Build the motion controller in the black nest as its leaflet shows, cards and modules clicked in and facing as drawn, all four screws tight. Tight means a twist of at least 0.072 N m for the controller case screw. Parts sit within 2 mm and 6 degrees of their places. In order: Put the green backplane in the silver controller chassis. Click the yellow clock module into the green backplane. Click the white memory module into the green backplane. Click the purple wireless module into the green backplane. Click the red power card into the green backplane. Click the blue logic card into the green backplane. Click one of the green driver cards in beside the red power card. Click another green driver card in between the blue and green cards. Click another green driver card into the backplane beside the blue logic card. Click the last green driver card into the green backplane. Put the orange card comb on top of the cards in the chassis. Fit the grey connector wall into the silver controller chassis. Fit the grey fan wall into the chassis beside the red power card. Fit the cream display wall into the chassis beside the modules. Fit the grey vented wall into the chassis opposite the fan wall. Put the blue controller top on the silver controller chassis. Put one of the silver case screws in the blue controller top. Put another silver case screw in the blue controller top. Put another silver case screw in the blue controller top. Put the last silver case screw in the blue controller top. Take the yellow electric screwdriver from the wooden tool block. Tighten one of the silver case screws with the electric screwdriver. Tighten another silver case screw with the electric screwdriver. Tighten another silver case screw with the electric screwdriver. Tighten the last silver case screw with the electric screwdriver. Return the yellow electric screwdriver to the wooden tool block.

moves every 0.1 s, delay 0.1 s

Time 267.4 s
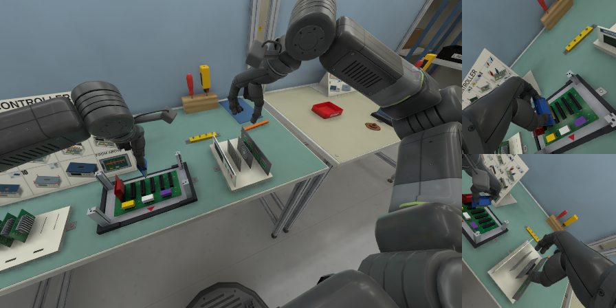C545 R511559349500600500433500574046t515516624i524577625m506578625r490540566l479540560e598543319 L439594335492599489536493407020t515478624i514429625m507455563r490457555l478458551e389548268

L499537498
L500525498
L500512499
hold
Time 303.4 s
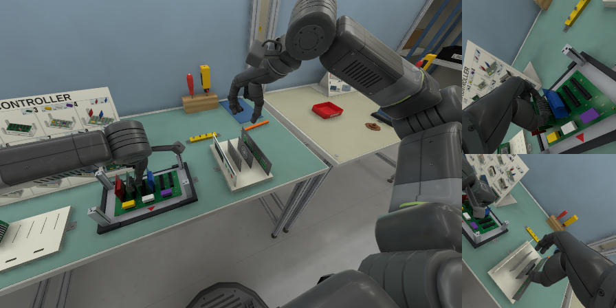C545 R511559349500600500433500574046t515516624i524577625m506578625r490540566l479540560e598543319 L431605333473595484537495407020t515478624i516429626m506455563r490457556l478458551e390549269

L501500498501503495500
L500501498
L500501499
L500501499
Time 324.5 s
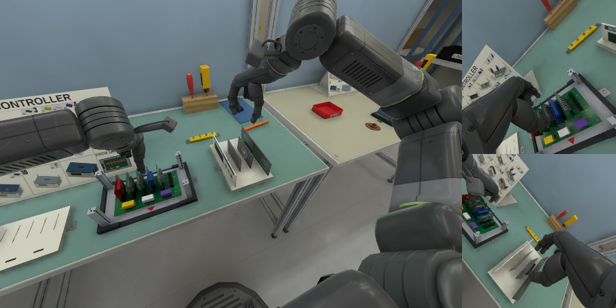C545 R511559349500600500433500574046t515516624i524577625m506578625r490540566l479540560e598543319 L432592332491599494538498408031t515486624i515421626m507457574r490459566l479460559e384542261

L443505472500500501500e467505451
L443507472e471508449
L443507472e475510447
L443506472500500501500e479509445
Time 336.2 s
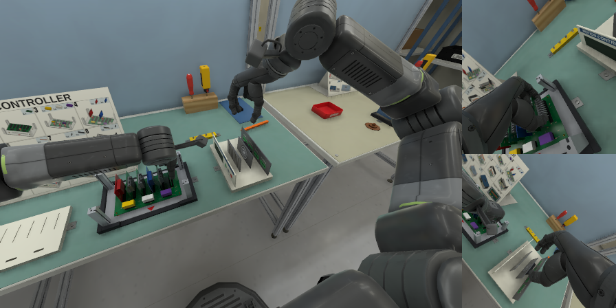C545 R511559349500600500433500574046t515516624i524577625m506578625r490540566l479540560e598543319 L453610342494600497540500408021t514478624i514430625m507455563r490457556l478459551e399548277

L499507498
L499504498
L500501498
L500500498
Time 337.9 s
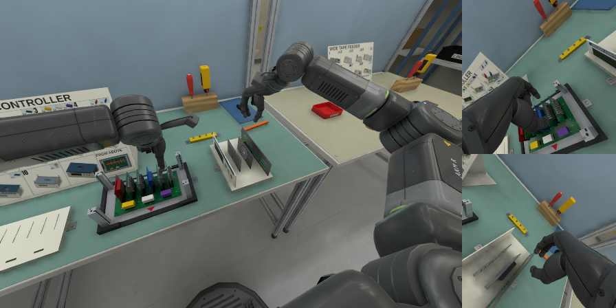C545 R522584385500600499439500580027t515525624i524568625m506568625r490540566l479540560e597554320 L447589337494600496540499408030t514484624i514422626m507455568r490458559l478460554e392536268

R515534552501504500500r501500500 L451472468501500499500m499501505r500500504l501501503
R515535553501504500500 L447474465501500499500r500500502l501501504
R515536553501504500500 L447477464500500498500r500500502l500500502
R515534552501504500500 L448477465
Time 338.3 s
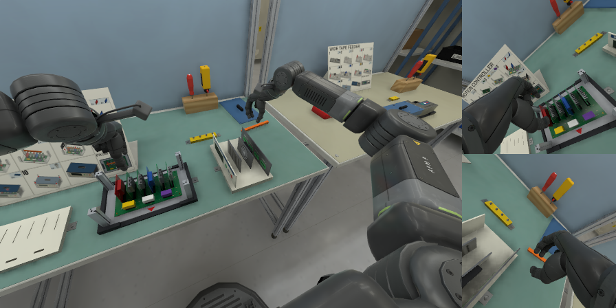C545 R529599407500600499443501582028t515525624i524568625m506568625r490540566l479540560e587560326 L427579324496600498540500408030t515485624i515422626m506456574r490459564l479461559e377536247

R513531546 L450478467500500499500r500500501e478502445
R511528539502503500500 L453479469r500500501
R507524527 L453479469501500499500
R504520516 L450477467
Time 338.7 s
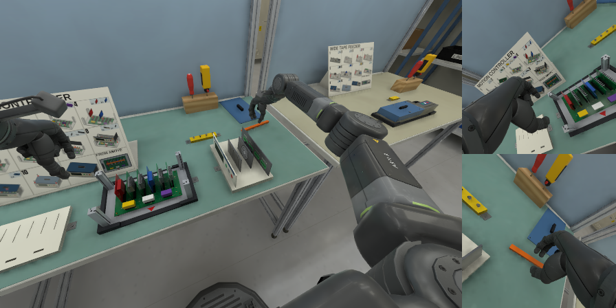C545 R535612425500600499447500585028t515525624i524568625m506568625r491540566l479540560e570564332 L406570311498600499540500408030t515485624i515422626m506456574r490460566l478462559e369537224

R501512508501501500500 L450478466500500499500
L454479469500500499500
R500500500 L463483475
L475488483500500499500
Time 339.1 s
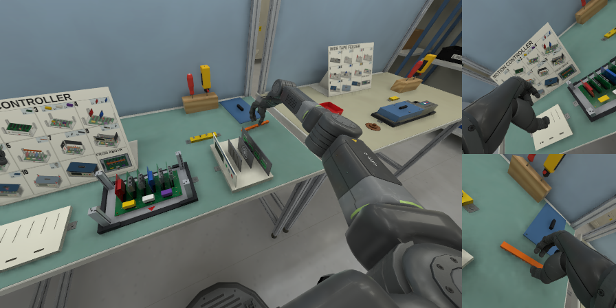C545 R535617429500600500448500585028t515525624i524568625m506568625r491540566l479540560e565565333 L387561298500600500540500408030t515485624i515422626m506456574r490460566l478462559e367542207

L486493490
hold
hold
R500498499
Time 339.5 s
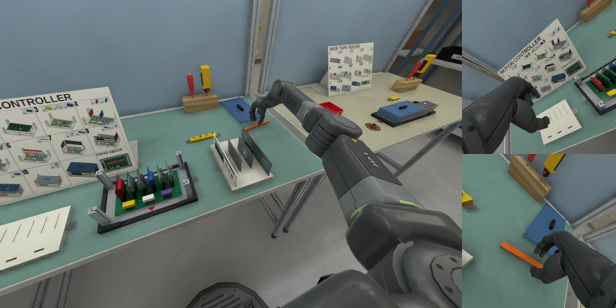C545 R536617429500600500448500585028t515525624i524568625m506568625r491540566l479540560e565565333 L381559295500600500540500408030t515485624i515422626m506456574r490460566l478462559e367543205

hold
hold
hold
R501498498
R501498497 L502499499
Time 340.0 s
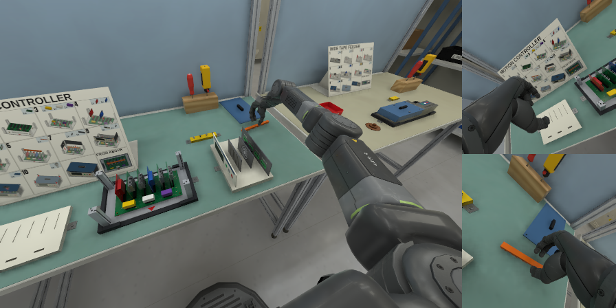C545 R535617429500600500448499585028t515525624i524568625m506568625r491540566l479540560e566565333 L381559295500600500540500408030t515485624i515422626m506456574r490460566l478462559e367543205

hold
hold
hold
R499506500
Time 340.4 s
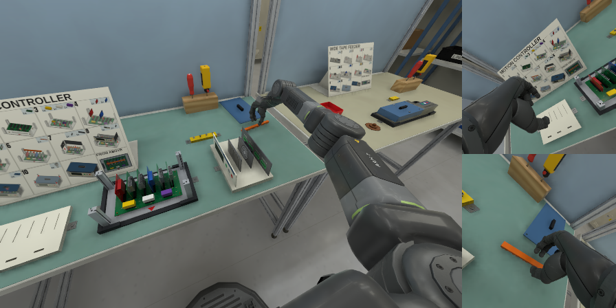C545 R536617428500600500448500585028t515525624i524568625m506568625r491540566l479540560e567565333 L382559295500600500540500408030t515485624i515422626m506456574r490460566l478462559e367543205

R499512500500499499500
R499515499
R500512499500500500500
hold
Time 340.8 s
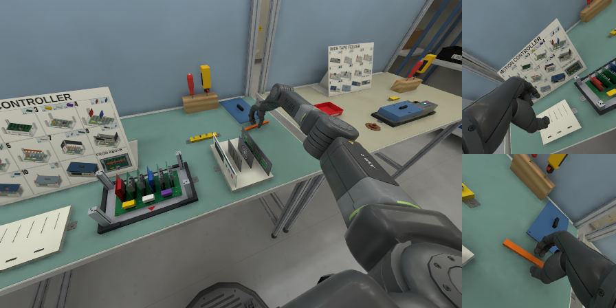C545 R535622428500600500448500585028t515525624i524568625m506568625r491540566l479540560e564568333 L382559295500600500540499408030t515485624i515422626m506456574r490460566l478462559e367543205

hold
R501499499
hold
hold
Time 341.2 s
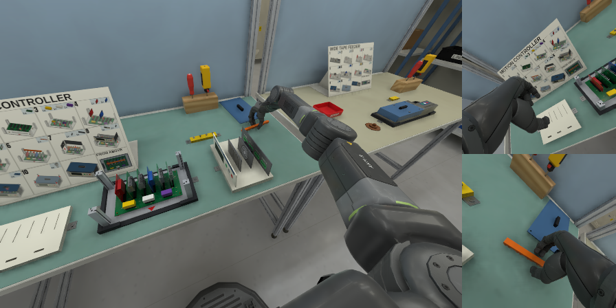C545 R535623428500600500448500585028t515525624i524568625m506568625r491540566l479540560e564568333 L382559295500600500540500408030t515485624i515422626m506456574r490460566l478462559e367543205

hold
Rt500503500i500499500m500497500
Rt500505500i500497500m500495500
Rm500495500
Rt500504500i500496500m500495500
Rt500504500i500496500m500495500
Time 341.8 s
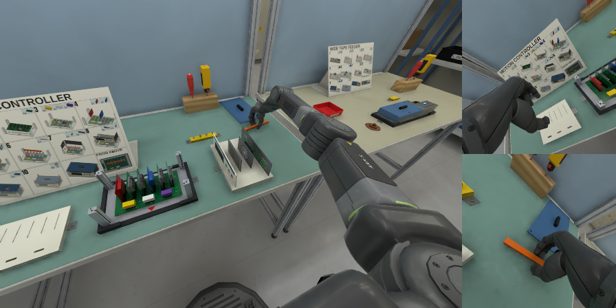C545 R535623428500600500448500585020t515530624i524566625m506563625r491540566l479540560e564568333 L382559295500600500540500408030t515485624i515422626m506456574r490460566l478462559e367543205

Rt500504500m500495500
Rt500504500i500496500m500495500
Rt500499500m500499500
Ri500496500m500500499
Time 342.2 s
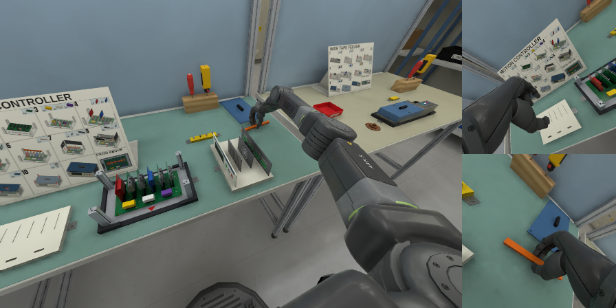C545 R535623428500600500448500585012t515533625i524561625m506559626r491540566l479540560e564568333 L382559295500600500540500408030t515485624i515422626m506456574r490460566l478462559e367543205

Ri500496500
Ri500496501
Rt500504499i499500500m500499500
Rt501510498i499498499m500496499r500500498l500500498
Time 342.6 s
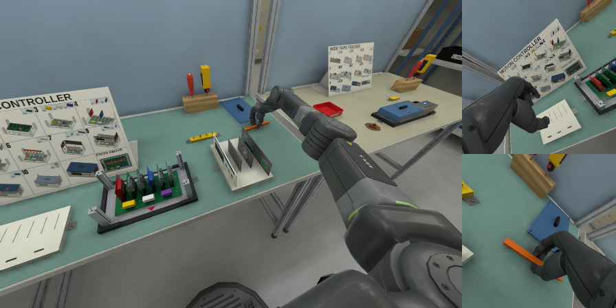C545 R535623428500600500448500585013t515531625i524558626m506559625r491540566l479540560e564568333 L382559295500600500540499408030t515485624i515422626m506456574r490460566l478462559e367543205

Rt501515496i499496498m500494498r500500497
R500498499t501514496i499494497m500493497l500500497
R500492499t501514496i499492497m499492497r500500497
R500486499r500500497l501500498
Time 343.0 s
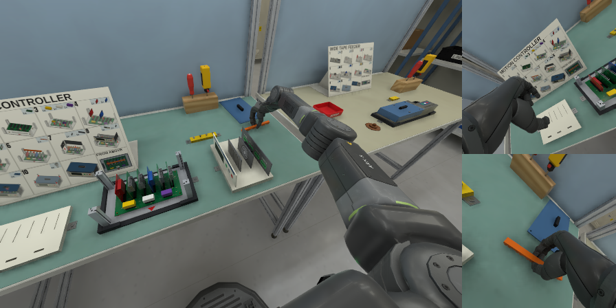C545 R535623428500600500448500585009t515534624i523558625m507558625r491540563l479540557e564568333 L382559295500600500540499408030t515485624i515422626m506456574r490460566l478462559e367543205

R500483499l501501498
R501485499r499500497l501501498
R501490499
Rr500501497l500500498
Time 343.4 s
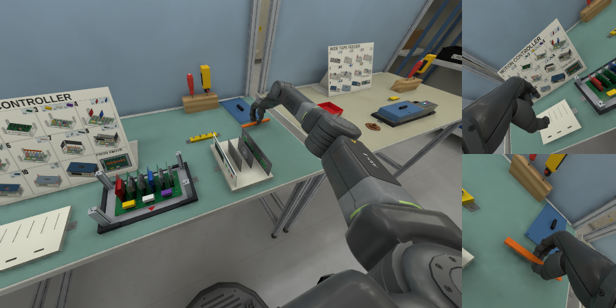C545 R535617428500600500448500585009t515533624i524558625m506557625r490540560l479540554e565565333 L382559295500600500540500408030t515485624i515422626m506456574r490460566l478462559e367543205

hold
Rr500501498l500500498
hold
R500494499
R500485498r499501499l500501499
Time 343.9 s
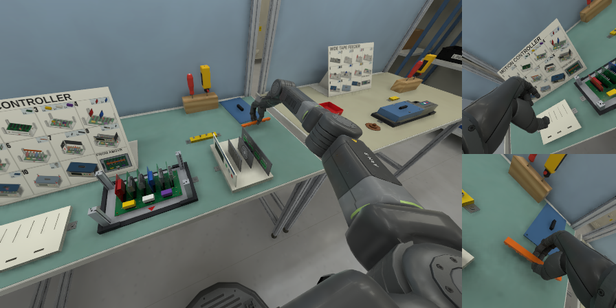C545 R535617428500600500448500585009t515533624i524558625m506557625r490541557l479541552e565565333 L382559295500600500540499408030t515485624i515422626m506456574r490460566l478462559e367543205

R493475494e511488499
R480470486e518486498
R465473477500501500500r500502499e519488497 Le500497499
R454481470500502500500
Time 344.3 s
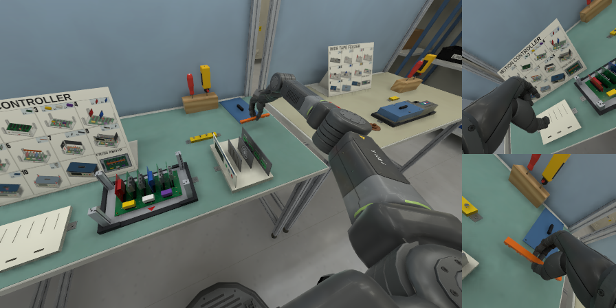C545 R529607425500600500448500585009t515533624i524558625m506557625r490542556l478542551e572560332 L382559295500600499540499408030t515485624i515422626m506456574r490460566l478462559e367542204

R447487466500502500500 L500498500
R445491464500502500500
R446493464500502499500
R446493462e487493503
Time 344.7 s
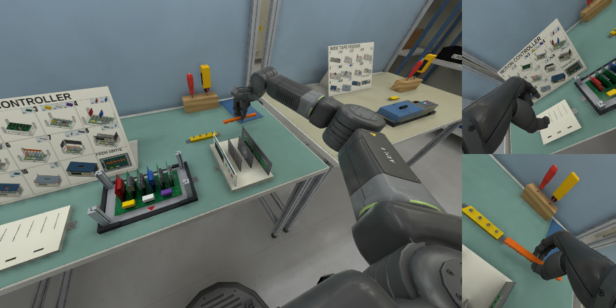C545 R508602411501600501451500587009t515533624i524558625m506557625r490543556l478542551e572558332 L382559295500600499540499408030t515485624i515422626m506456574r490460566l478462559e367542205

R448493461500502500500e485492503
R449493458
R452494456500502500500
R453493455
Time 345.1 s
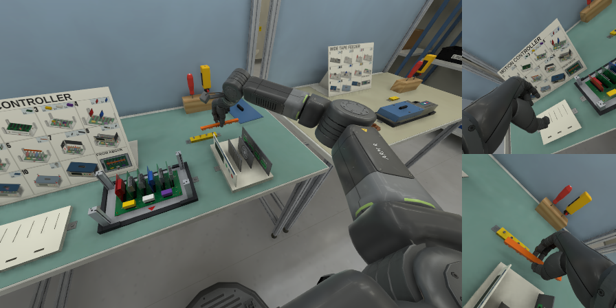C545 R486600395502600501452500588009t515533624i524558625m506557625r490543556l478542551e565556334 L382559295500600500540499408030t515485624i515422626m506456574r490460566l478462559e367542205

R455494454500501500500e472494504
R456494452500502500500e470493503
R458494451e467494502
R459493449500501500500e466495500
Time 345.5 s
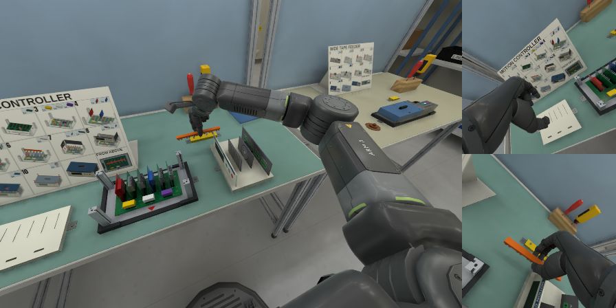C545 R467598376502600502455499589009t515533624i524558625m506557625r490543556l478542551e554554335 L382559295500600500540499408030t515485624i515422626m506456574r490460566l478462559e367542205

R461494449500501499500e463494498
R461494449500502499500e459494496
R461495448e455495494
R461495448500501500500e456495492
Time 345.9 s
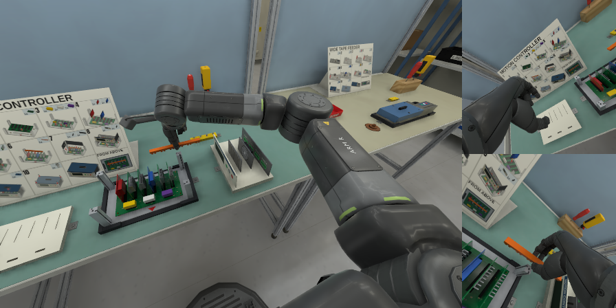C544 R450597355503600502457500590009t515533624i524558625m506557625r490543556l478542551e537552334 L382559295500600500540499408030t515485624i515422626m506456574r490460566l478462559e367542205

R463499451500501500500
R467505456500501500500 L502498499
R476510467500501500500
R489515483
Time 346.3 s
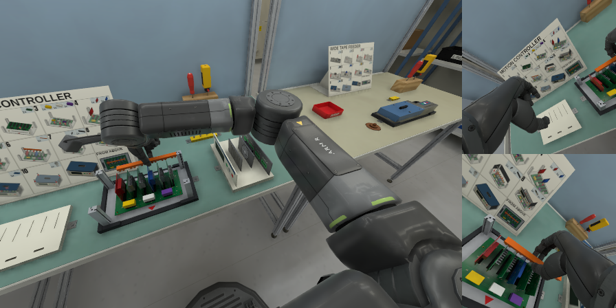C545 R436597336503600502458499591009t515533624i524558625m506557625r490543556l478542551e522552329 L382558295500600500540500408030t515485624i515422626m506456574r490460566l478462559e368542205

R498513495
R501507499
hold
hold
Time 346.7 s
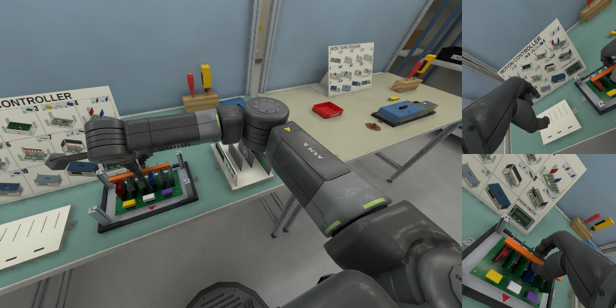C545 R434601333503600502459500591009t515533624i524558625m506557625r490543556l478542551e520554329 L382558295500600500540499408030t515485624i515422626m506456574r490460566l478462559e368542205

Rt500514496
hold
R502499499
R503500499501500500500
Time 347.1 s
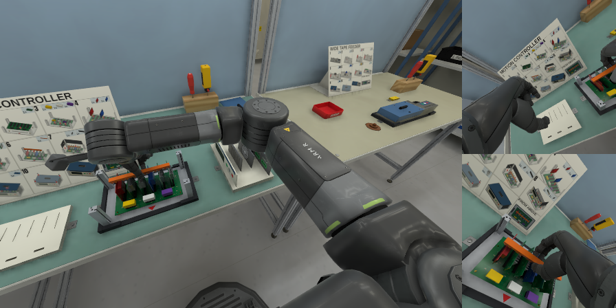C545 R433601333503600502458500591009t515533625i523558625m506557625r490543556l478542551e520554329 L382558295500600500540500408030t515485624i515422626m506456574r490460566l478462559e368542205

R503501499
R502502500
hold
R502501500
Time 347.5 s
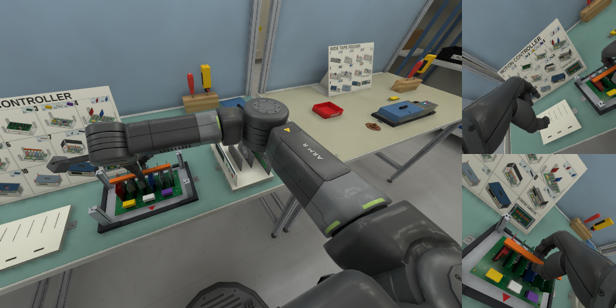C545 R434602333504600503458499591009t515533625i523558625m506557625r490543556l478542551e520555329 L382558295500600500540499408030t515485624i515422626m506456574r490460566l478462559e368542205

R501500499
R501501499
hold
R501501499
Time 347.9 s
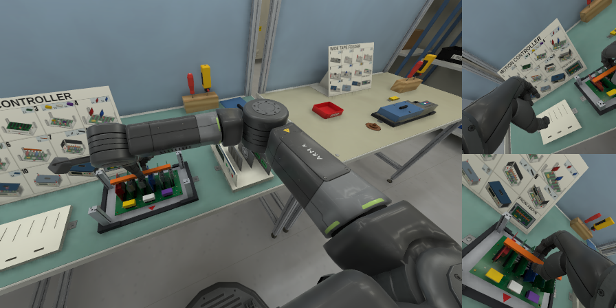C545 R434603333504600503458499591009t515533625i523558625m506557625r490543556l478542551e520555329 L382558295500600500540499408030t515485624i515422626m506456574r490460566l478462559e368542205

R501501500
R501501500
hold
R501500499
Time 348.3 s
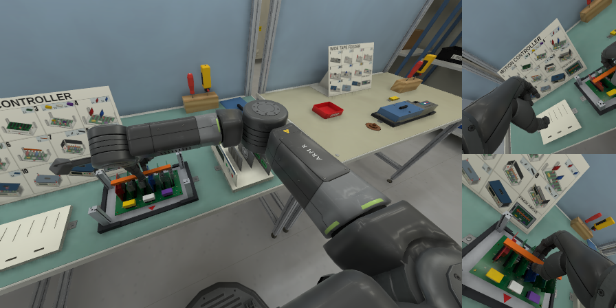C545 R434604333504600503459499591009t514533625i523557625m506557625r490543556l478542551e520556329 L382558295500600500540500408030t515485624i515422626m506456574r490460566l478462559e368542205

hold
hold
R501499499500502500500
R502499499500504500500
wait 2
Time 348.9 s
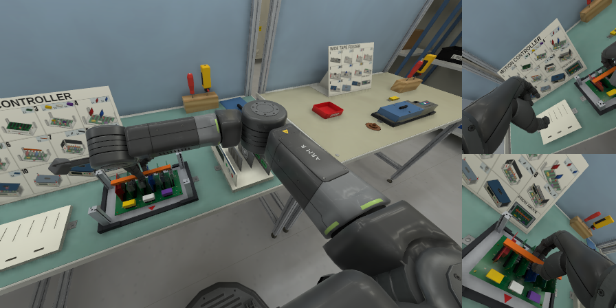C545 R434604333504600503462499592009t514533625i523557625m506557625r490543556l478542551e519556329 L382559295500600500540499408030t515485624i515422626m506456574r490460566l478462559e368542205

Rt502515495i499494498m500492496
hold
R501500500
hold
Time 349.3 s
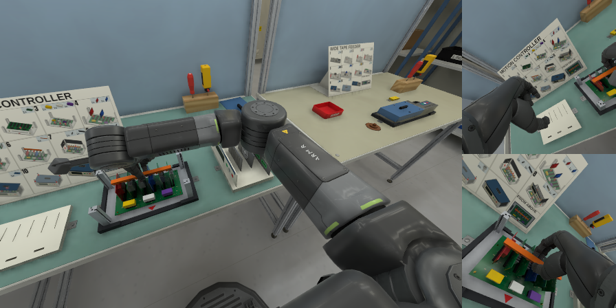C545 R434604333504600503462499592009t515533624i523558625m506557625r490543556l478542551e519556329 L382558295500600500540499408030t515485624i515422626m506456574r490460566l478462559e368542205

hold
Rt500507498i499497499m500496498
Rt500500501i500500501m500499500
Rt500499500i500501500m500501500
Rt500499500i500502500m500502500
Rt500499499i500503499m500503499
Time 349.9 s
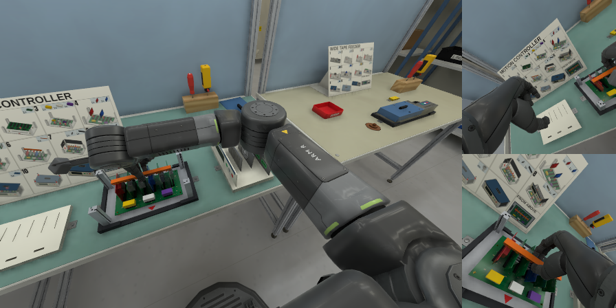C545 R434604333504600503462499592012t515531625i523559625m506558625r490543556l478542551e519556329 L382558295500600500540499408030t515485624i515422626m506456574r490460566l478462559e368542205

Rt500498500i500504500m500503500
Rt500494499i500508500m500509500r500498504l500499501
Rt500496500i501509501m500507501r500499503l501498505
Ri501508501m500506501r500498507l500499504
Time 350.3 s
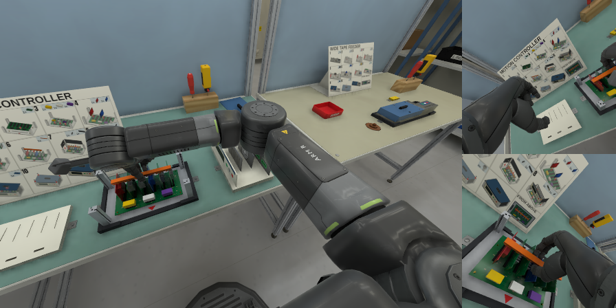C545 R434604333504600503462499592024t514527624i523566625m506566625r490542558l478540553e519556329 L382558295500600500540499408030t515485624i515422626m506456574r490460566l478462559e368542205

Ri501505500m500502500r500499504l500499503
R502493500m500501500r500500503l500500502e501494500
R502484500r500500502e501489500
R508477502500497501500t501506500i500497500m500496500r500499504l501499504e508486503
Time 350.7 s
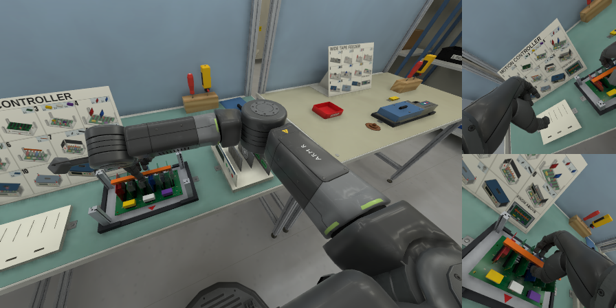C545 R434602333504600503462499592028t514526625i524570625m506568625r490541563l478540557e520554329 L382559295500600500540500408030t515485624i515422626m506456574r490460566l478462559e368542205

R519476506500492501500m500495500r500499503
R533479513500485501500i500496500m500495500
R547488519499478500500t500502500i500496500
R557496524499473500500i500496500
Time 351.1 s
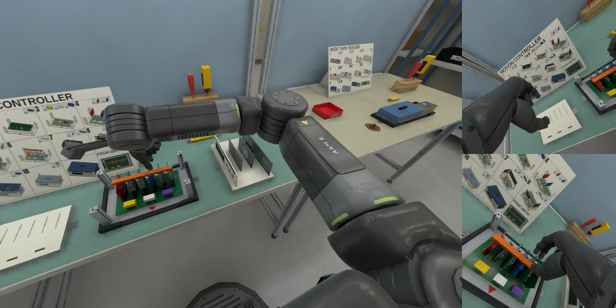C545 R446594338502600503444498583017t515532625i524566625m506562625r490540566l479538560e537551334 L382559295500600500540500408030t515485624i515422626m506456574r490460566l478462559e368542205

R562501526499471501500i500498500e584508505
R563502526499470501500t500505498m500497499r500500499l500501499e584508496
R563502525499470501500t500500499i500498500m500499500r499500500l500501500e576509489
R562502525499470501500t500499500r500500501e567510484
